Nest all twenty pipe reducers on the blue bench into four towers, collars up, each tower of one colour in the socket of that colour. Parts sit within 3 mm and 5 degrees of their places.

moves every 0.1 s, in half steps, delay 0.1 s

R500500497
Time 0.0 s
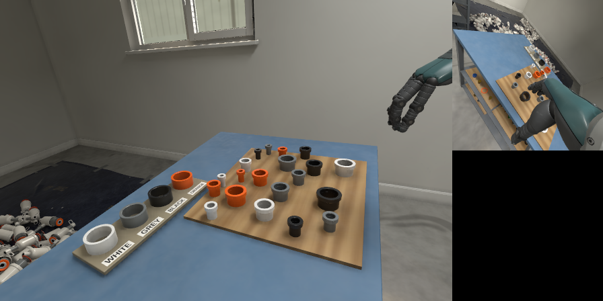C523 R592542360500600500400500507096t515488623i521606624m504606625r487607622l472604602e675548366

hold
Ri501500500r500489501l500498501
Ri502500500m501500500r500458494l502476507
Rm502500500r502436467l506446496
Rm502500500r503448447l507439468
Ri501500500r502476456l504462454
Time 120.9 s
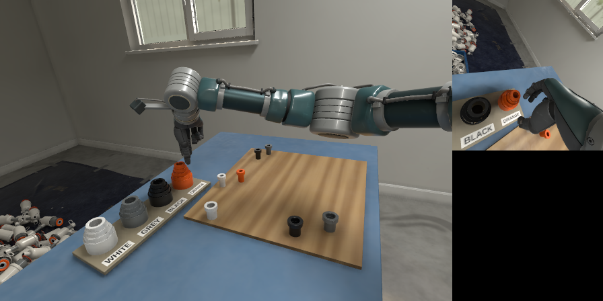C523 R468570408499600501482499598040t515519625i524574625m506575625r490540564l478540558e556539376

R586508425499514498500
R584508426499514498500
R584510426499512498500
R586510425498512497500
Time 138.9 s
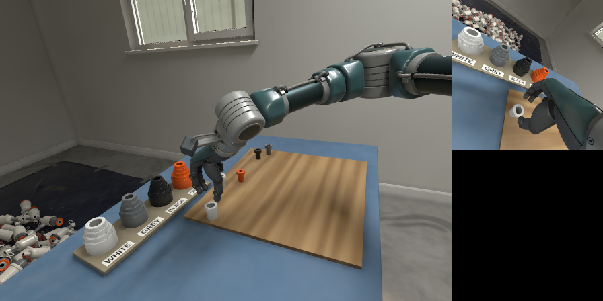C523 R483581377500600501433499574040t515519624i524575626m506575625r490540566l479539560e578521387

hold
hold
R502512499
R502526499
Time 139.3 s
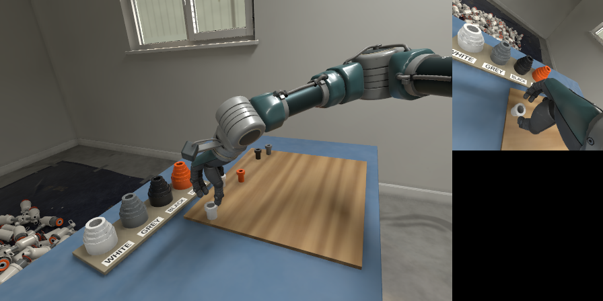C523 R483582377500600501433499574040t515519624i524575626m506575625r490540566l479539560e578521387

R502532499
R500526497t500503500i500497500m500498500
R502516496t500508500i500491500m500492500
R503506498t500512500i500488500m500489500
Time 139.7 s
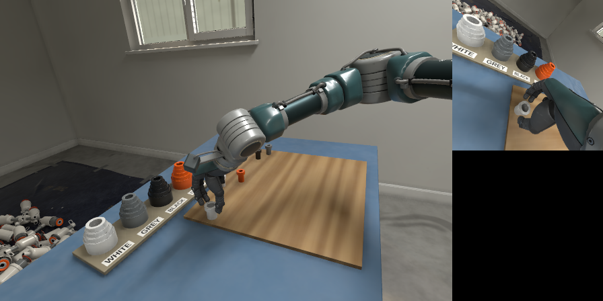C523 R483589377500600501433500574038t515521624i524573626m506574625r490540566l479539560e577523386

R502500499t500511500i500489500m500488500
R502500499t500502499i500498499m500500499
Rt501507497i499497498m500500498r500501498l500500498
Rt501513496i499496498m500499498r500500497
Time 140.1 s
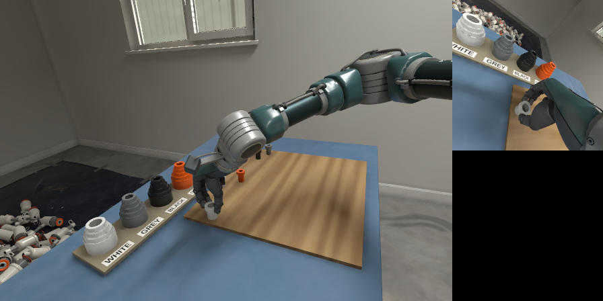C523 R483589377500600501433499574026t515526625i524566626m506566625r490540566l479539560e577523386

R500494497t501512497m500497499l501500497
R500476497i499493498m500495499r500500497
R500452497i499492498r500500497l501501497
R502424499
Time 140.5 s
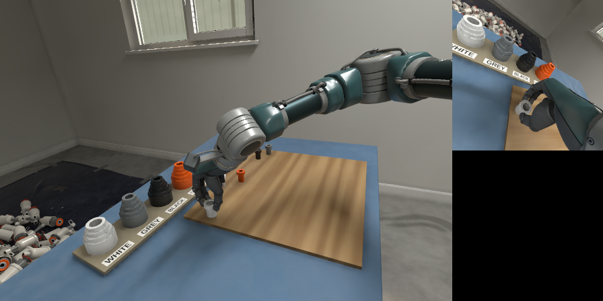C523 R483586377500600501433500574024t515528624i524567625m506567625r490540562l479539556e577523386

R499406496t502511498r500500497l500500498
R481404492l500500498e484472499
R458416484
R429442476r500501498l500501498
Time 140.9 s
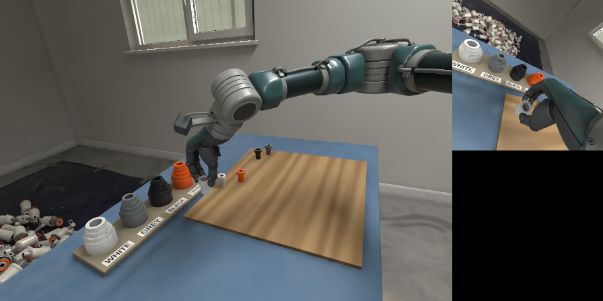C523 R480568376500600501433499574024t515528624i524567625m506566625r490540559l479540554e577519387

R409470469
R399488466
R396496466500500500500r500501499l500501499
R398498465e404498453
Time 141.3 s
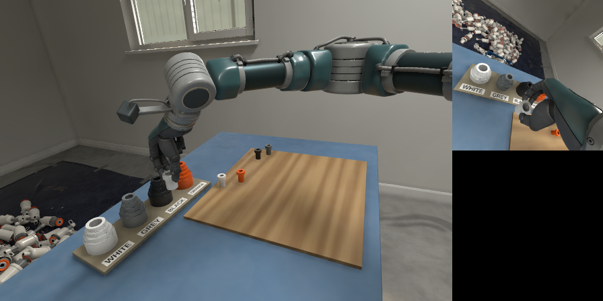C523 R461562370501600500433500574024t515528624i524567625m506566625r490541557l478541552e560517381

R398498465e405498441
R397498467r500501499e408498435
R397504467e408502425
R401512469e414506420
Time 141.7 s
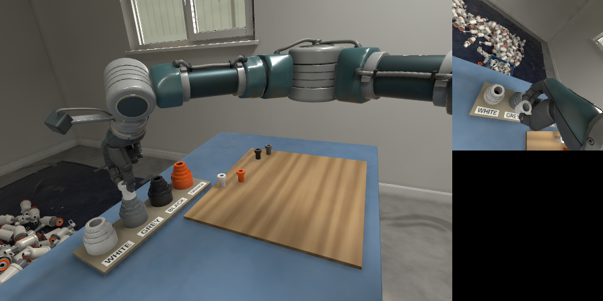C523 R440563363501600500433501574024t515528624i524567625m506566625r490542556l478542551e540516369

R413524471e424514417
R441534479
R472538489
R492526499
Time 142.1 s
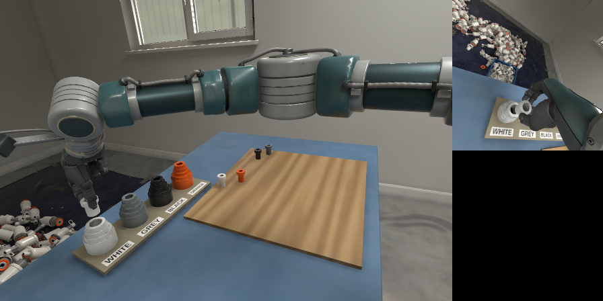C523 R424568358501600500433501574024t515528624i524567625m506566625r490542556l478542551e524518353

hold
hold
R503498498501500502500
hold
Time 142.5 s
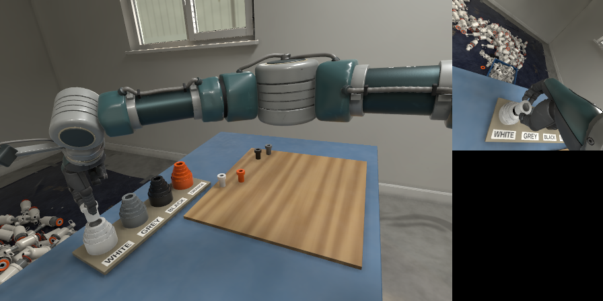C523 R423570358500600500433500574024t515528624i524567625m506566625r490542556l478542551e523520352

hold
R503506498
R503512498
R503518498
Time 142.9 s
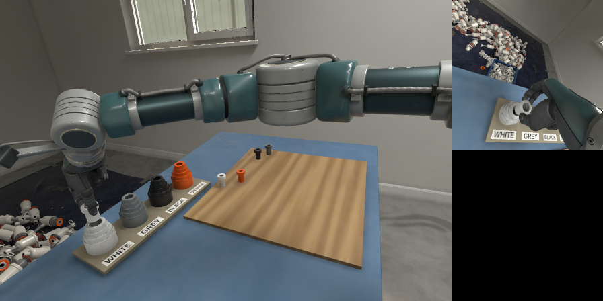C523 R423572358500600501433500574024t515528624i524567625m506566625r490542556l478542551e524520352

R502518499
R502522496
R502522496t502509498i499494499m500497499
R503520498t501503500i500498500m500499500
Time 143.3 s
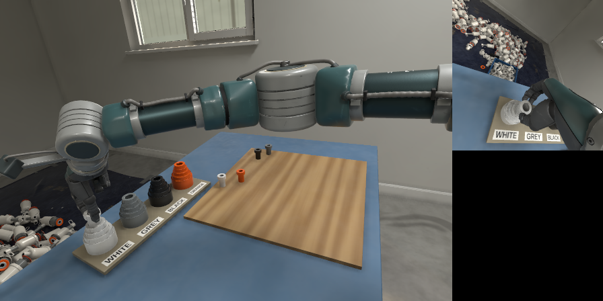C523 R423576358500600500433500574024t515528624i524567625m506566625r490542556l478542551e524522352

R502514499t500499500i500501500m500501500
R503508498i500501500
Rt500498500i500502500m500502500
R503500498t500498500i500502500m500503500
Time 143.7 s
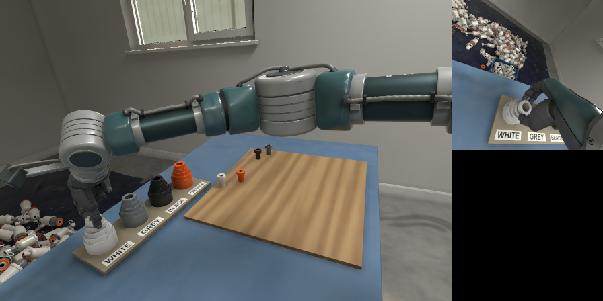C523 R423579358500600501433500574027t515526625i525568626m506567625r490542556l478542551e524524352

Rt500494500i500506500m500507500r500499501l500499501
Rm500508501r500497503l500498504
Ri499504500m500507501r500499506l500499503
Rm500501501r500499505l501498503
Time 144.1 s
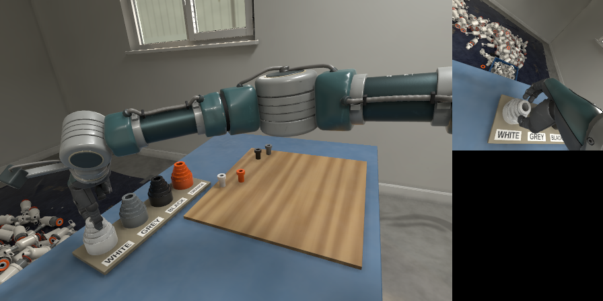C523 R423579358500600501433500574039t515521625i525574626m506575625r490540558l478540554e524524352

R503494498m500499500l501498503
R504474499r500500502
R510454503500502500500r500500502l500500502
R534448522500506500500r500500502l500500502e525470533
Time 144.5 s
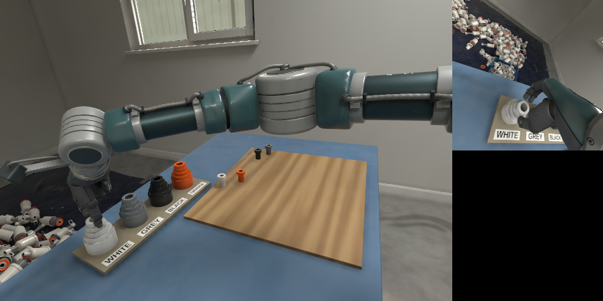C523 R424576358500600501433500574040t515520625i524574626m506575625r490540563l479538557e524523352

R565456543500510500500t500503500i500497500m500497500r500500503l500501502e549474561
R586472560500514500500t500504499m500498499
R591486564500516500500t500502500m500498500
R593496563499516498500t500503499i500498499m500498499
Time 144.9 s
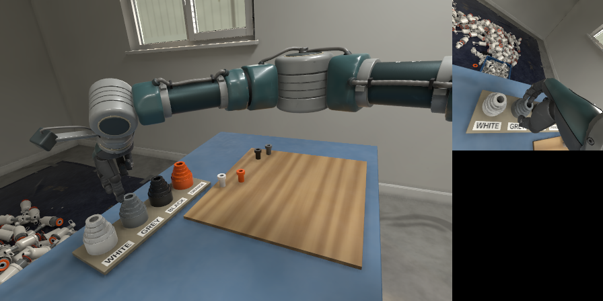C523 R439568370499600501441499580034t515523624i524572626m506572625r490540566l478539559e537518367

R593498563499516498500t500507499i500496499m500496499r500500498l500500499
R594498564499516498500t499500500i501500500m500499500r499500500l500500501
R594500564500516500500i500501501e581494547
R594500564500516500500r500500501
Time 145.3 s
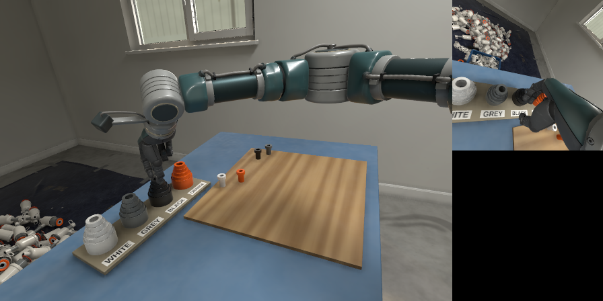C523 R456568382500600500449500586029t515526624i524570625m506570625r490540565l478539559e549519376

R591498564500516500500
R591498564500516497500t500499500l501500500
R593498563500516497500
R593500563499516498500
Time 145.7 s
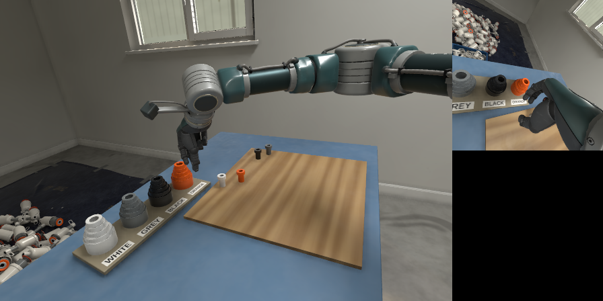C523 R474568396500600501459499591033t515523624i524571626m506571625r490540566l479539560e567518384

R593500563500516500500
R591504564500516500500
R589512561500514500500
R574534552500512500500
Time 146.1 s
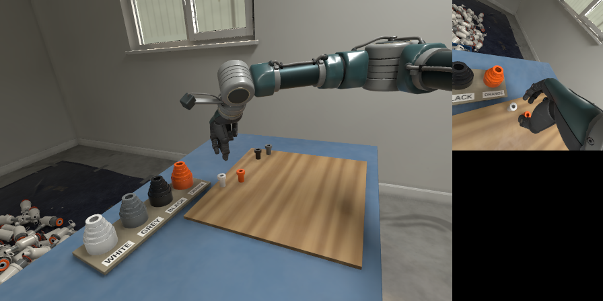C523 R493569410500600500470500595033t515523624i524571626m506571625r490540566l479539560e584518387

R556554538500510500500
R530560520
R512552506502504499500
R503530498
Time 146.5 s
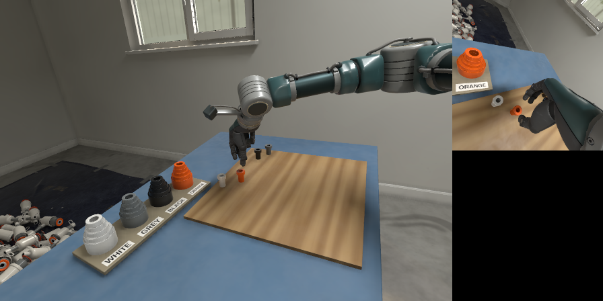C523 R503580417500600500475500597033t515523624i524571626m506571625r490540566l479539560e593519388

R502510496500500500500
hold
hold
hold
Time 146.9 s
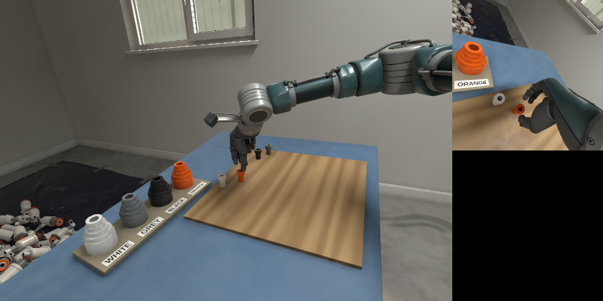C523 R503583417500600500476500597033t515523624i524571626m506571625r490540566l479539560e593520388

hold
R499510498
R499522498
R499528498
R500524500t500502500i500495499m500498500
R502514499t500508500i500493499m500492500
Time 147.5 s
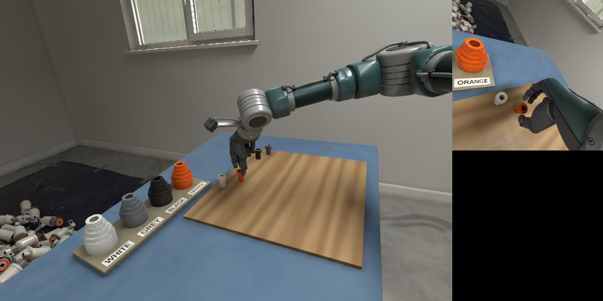C523 R503587417500600500476500597033t515523624i524571626m506571625r490540566l479539560e592521388

R502506496t500510500m500490500
Rt500504500i500496500m500495500
R500500497t500503500i500496500m500496500
Rt501500500i500501500m500499500
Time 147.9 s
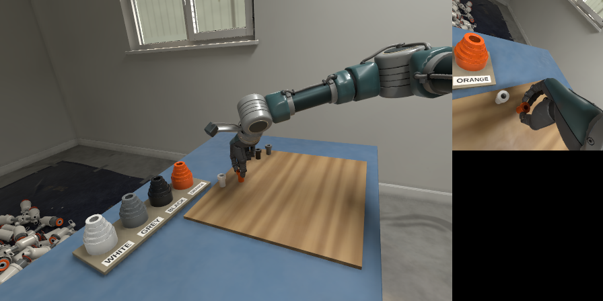C523 R503589417500600500476500597019t515529624i524565625m506563625r490540566l479539560e591521388

Rt501505499i500500499m500497499r500500499l500500499
R502496496t501511497i499498499m500496498r500500497l500500497
R502476496t501513496i499495499m500495498e501490502
R502450499r500500497l501500497
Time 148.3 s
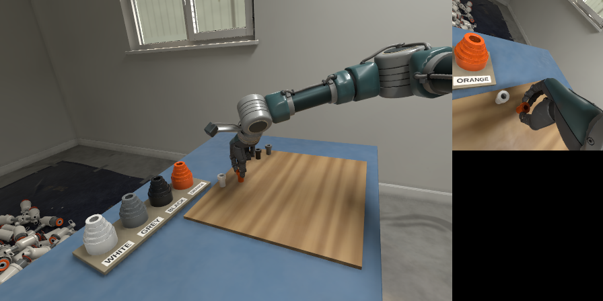C523 R503589417500600500476500597018t515531624i524564625m506562625r490540564l479539558e591521388

R502420499i499494499m500494498r500500497l501501497
R499404498t500510497r500500497
R476402498m500493497r500500497l500500498
R448418497r500500497l500500498
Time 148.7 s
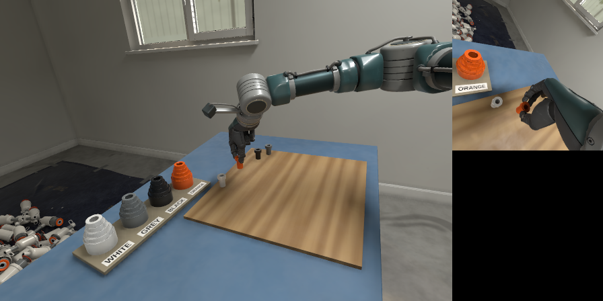C523 R502575417500600500476500597017t515531624i523564625m506562625r490540561l479540555e593519388

R418446497
R399472499r500501498l500501498e396492489
R389488499e384494480
R390496498e386498469
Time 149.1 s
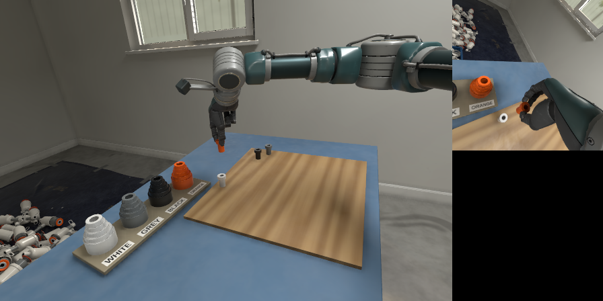C523 R487563417500600500476500597017t515531624i523564625m507562625r491540558l479540553e577517387

R393506498m499494498r499501499l500501499e387504460
R402514499e392504454
R427524500
R456530498r500501499
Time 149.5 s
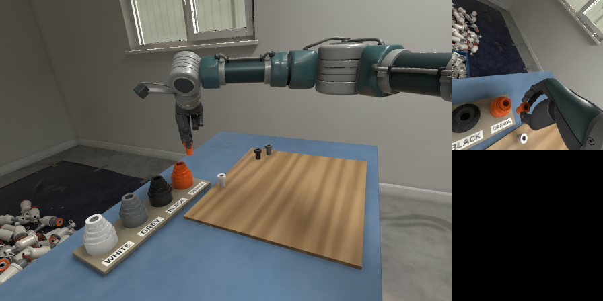C523 R464564417501600499476501597017t515531624i523564625m506562625r490541557l478541552e554517379

R484522499
hold
hold
hold
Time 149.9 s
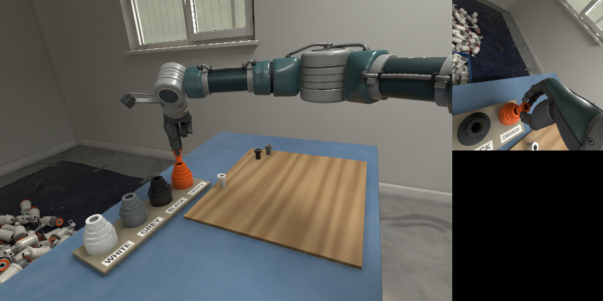C523 R458568417500600500476500597017t515531624i523564625m506562625r490542556l478542551e548518375

R501506494505502504500
R501512494509500506500
R504516495506500505500
R503516498
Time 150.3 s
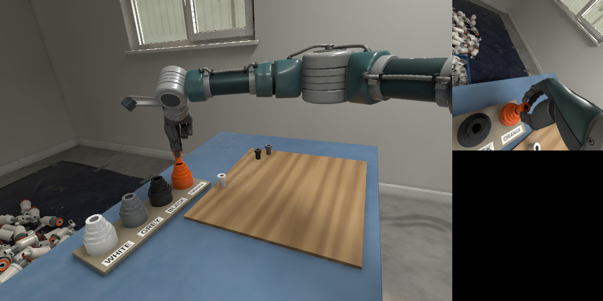C523 R458570417498600504476496597017t515531624i523564625m506562625r490542556l478542551e549520376

R503520498
R502522496t499508498i500495498m500496498r500501500
R502520496t500503500i500498500m500499500
R502516496t500499500i500501500m500501500r500499500
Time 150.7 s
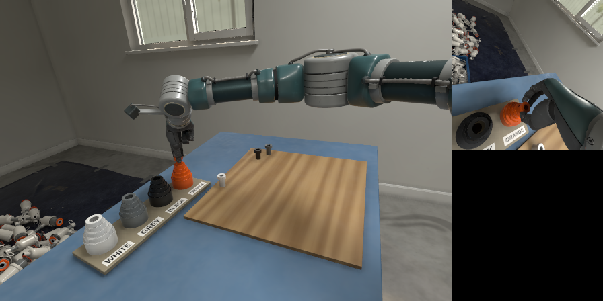C523 R458574417497600504476496597017t515531624i523564625m506562625r490542556l478542551e549521376

R502510496t501499500i500502500m500501500r500499500
R503504498t501499500i500503500m500502500
Rt500498500i500503500m500503500
R503500498t500495500i500505500m500508500r500500501l500499501
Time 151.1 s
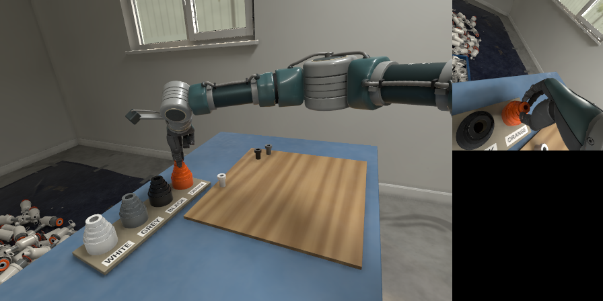C523 R458576417497600504476496597021t515529624i524566625m506563625r490542556l478542551e549522376

Rt500495500m500509500r500498503l500499504
Rm500509500r500499506l500499503
Rt500498500m500502500l501499506
R502494496r500500503
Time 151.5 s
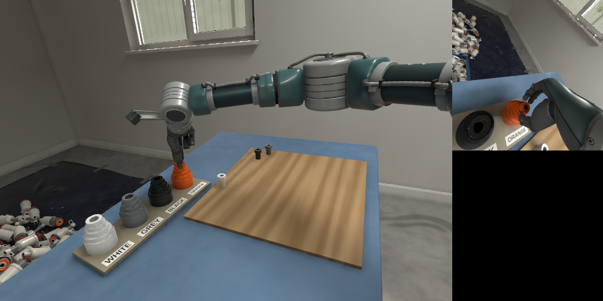C523 R458577417497600504476496597032t515524624i524570625m506572625r490540559l478540554e549522376

R503474498m500498500r500500502
R510454503r500500502l500500502
R540454520r500500502
R572468538499500498500t500499500i500501500r500500502l500499501
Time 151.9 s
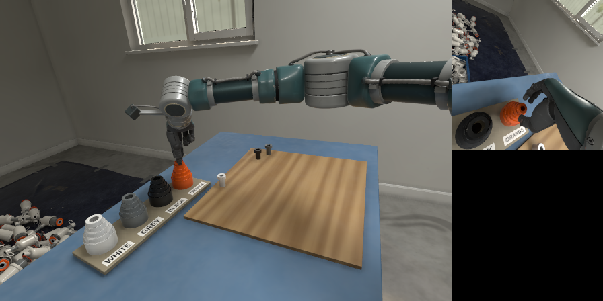C523 R459572417497600504476496597033t515523624i524570625m506571625r490540563l479540559e550521376

R595486553r500500502e581492537
R597502555497500500500e580494532
R598512553499500498500e581498527
R598514553498500497500
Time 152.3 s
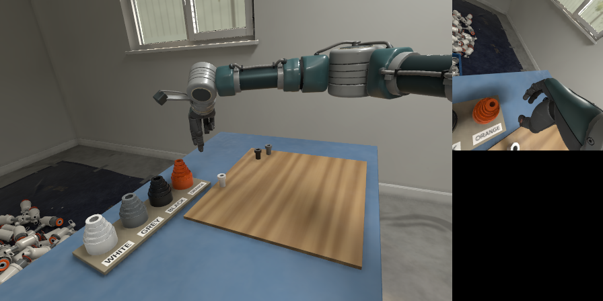C523 R476569427498600503477496597034t515522624i524571625m506571625r490540566l479539560e566519384

R598514553
R598514556497500500500
R598516556
R597518555499500498500
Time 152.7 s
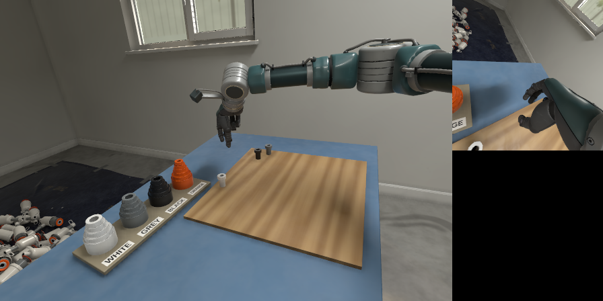C523 R496572439499600502476498597034t515522624i524571625m506571625r490540566l479539560e583519387

R593524550
R585530546
R564536534
R540536520
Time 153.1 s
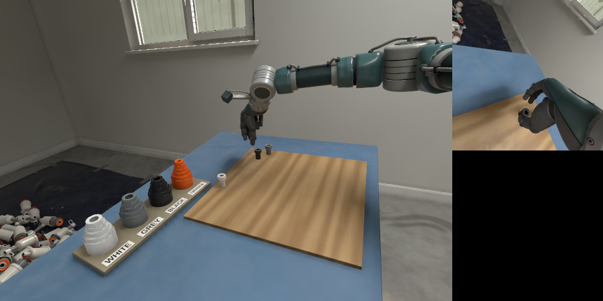C523 R515578451500600501476499597034t515522624i524571625m506571625r490540566l479539560e596519388

R518522507500500500500
hold
R500498497
hold
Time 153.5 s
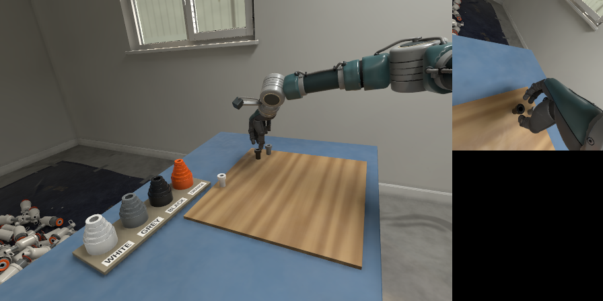C523 R520583454500600501476499597034t515522624i524571625m506571625r490540566l479539560e598519388

R500500497
R500510497
R500520497
R500524497
R500522497t500502500i500498500m500498500
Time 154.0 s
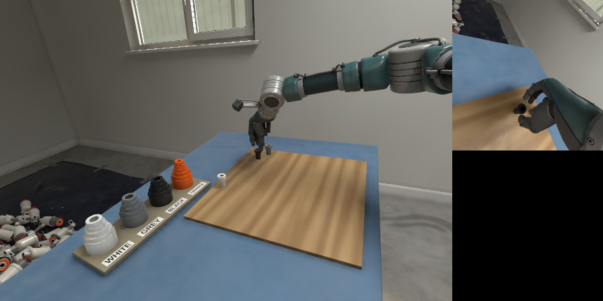C523 R520585454500600501476499597034t515522624i524571625m506571625r490540566l479539560e598520388

R500514497500500500500t500508500i500492500m500492500
R500506497t500503500i500497500m501498500
Rt500505499i500498499m500498499r500500499l500501499
Rt500501500i500498500m500499500r499500500l500501500
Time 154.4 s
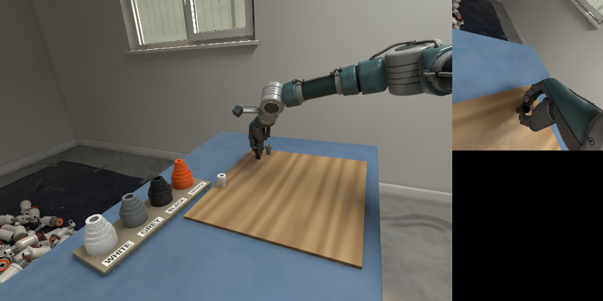C523 R519589454500600500476500597024t515527624i524566625m506566625r490540566l479539560e597521388

Rt500503500i500496500m500496500
Rm500497501r500500501l500500501
Rt500503500i500496500m500496500
R502494496t500501500i500499500m500500499
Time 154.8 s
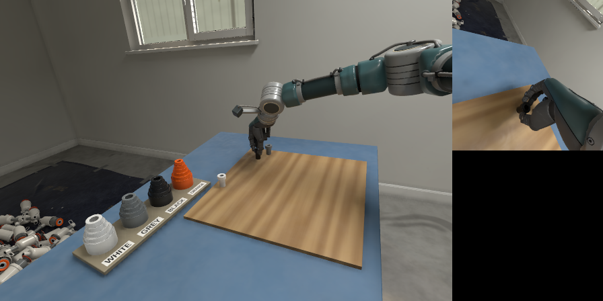C523 R519589454500600500476500597020t515529624i524564625m506564625r490540566l478540560e597521388

R502476496t501506498i499498499m500498499r500500498l501500498
R500454497t501512496i499496498m500497498r500500497
R493430490t501512496i499495498m500495498l501500497
R481416482t501511497i499494498r500500497l501500497
